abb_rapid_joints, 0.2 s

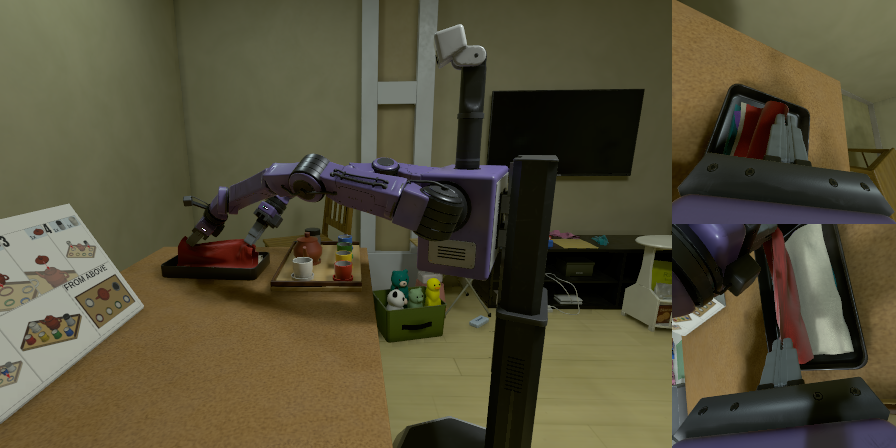R joints 100 -8 69 44 -41 -50 -138, 654 175 102, 31 57 -76, 34 -81 -47, 2. L joints 109 11 30 44 -53 -30 -110, 828 249 99, 75 5 -66, 36 -87 35, 2. Torso joints 676. Base. Camera -122 1046 410, 46 -86 -22, -88 -47 -1
T_ROB_R: MoveAbsJ [100.4,-8.4,69.0,43.9,-41.3,-50.3,-138.3], vmax, fine, tool0;
T_ROB_R: g_MoveTo 1.9;
T_ROB_L: MoveAbsJ [108.8,11.3,29.6,43.8,-52.8,-30.3,-110.0], vmax, fine, tool0;
T_ROB_L: g_MoveTo 2.1;
Set_torso [676.5];
Set_base [0.0,0.0,0.0];

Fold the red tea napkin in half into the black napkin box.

T_ROB_R: MoveAbsJ [100.3,-7.8,71.3,45.2,-39.8,-48.3,-138.4], vmax, fine, tool0;
T_ROB_R: g_MoveTo 2.7;
T_ROB_L: MoveAbsJ [111.0,13.4,30.5,45.5,-51.9,-33.2,-112.4], vmax, fine, tool0;
T_ROB_L: g_MoveTo 2.4;
